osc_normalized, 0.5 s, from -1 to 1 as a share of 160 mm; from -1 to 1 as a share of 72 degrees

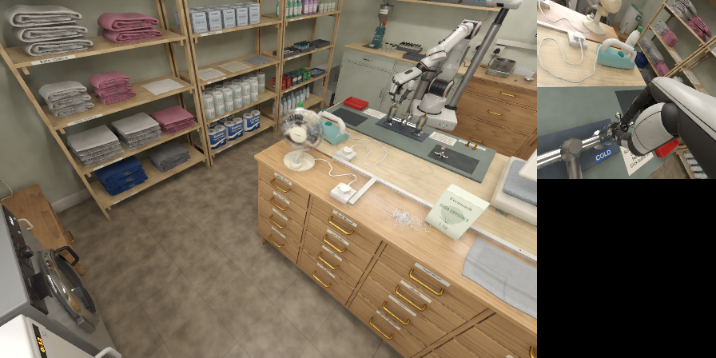R 511 -275 1038, 0 0 -100, 43 -90 0, 8, tips 22 43 176, 22 83 178, 9 62 100, -14 57 89, -30 56 81. Base. Camera 2167 -401 1662, -69 -30 -66, -42 91 2

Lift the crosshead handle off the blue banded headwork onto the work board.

[0.089, -0.271, 0.103, 0.000, 0.000, 0.000, 1.00, 0.000, 0.000, 0.000, 0.000, 0.000, 0.000, 0.001, -0.001, -0.032, 0.001, 0.005, -0.033, -0.004, 0.006, -0.025, 0.000, 0.000, 0.000]
